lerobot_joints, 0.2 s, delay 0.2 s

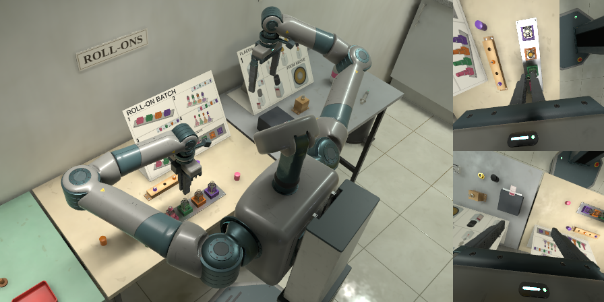R joints 132 75 -105 110 -71 111 -143, 453 -484 1117, 0 -1 -100, 0 100 -1, 128. L joints 92 15 -89 123 -89 90 8, 426 -13 916, 1 -1 -100, -99 17 -1, 12. Torso joints 644. Base. Camera -240 694 2137, 40 -56 -72, -78 -63 6
{"right_j1.pos": 132.4, "right_j2.pos": 74.6, "right_j3.pos": -105.0, "right_j4.pos": 109.8, "right_j5.pos": -70.9, "right_j6.pos": 110.5, "right_j7.pos": -143.0, "right_grip.pos": 100, "left_j1.pos": 92.0, "left_j2.pos": 15.3, "left_j3.pos": -89.2, "left_j4.pos": 123.1, "left_j5.pos": -88.5, "left_j6.pos": 89.8, "left_j7.pos": 8.1, "left_grip.pos": 10, "t1.pos": 644.0, "forward.pos": 0.0, "left.pos": 0.0, "turn_left.pos": 0.0}

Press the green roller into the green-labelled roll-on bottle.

{"right_j1.pos": 132.4, "right_j2.pos": 74.6, "right_j3.pos": -105.0, "right_j4.pos": 109.8, "right_j5.pos": -70.9, "right_j6.pos": 110.5, "right_j7.pos": -143.0, "right_grip.pos": 100, "left_j1.pos": 90.9, "left_j2.pos": 16.5, "left_j3.pos": -90.0, "left_j4.pos": 125.9, "left_j5.pos": -89.4, "left_j6.pos": 89.7, "left_j7.pos": 9.7, "left_grip.pos": 0, "t1.pos": 644.1, "forward.pos": 0.0, "left.pos": 0.0, "turn_left.pos": 0.0}
